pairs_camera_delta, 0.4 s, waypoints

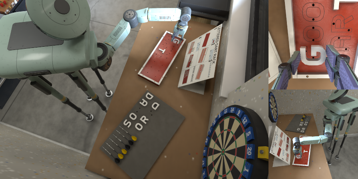R 336 -393 1241, 2 37 93, -85 -48 21, 49. Base. Camera 1096, -3 -37 -93

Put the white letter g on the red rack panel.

position x=+6 y=-3 z=+20 rotation rx=+0.4 ry=+0.4 rz=-0.1 grip=-13 | base forward=+0 left=+0 turn_left=+0.0
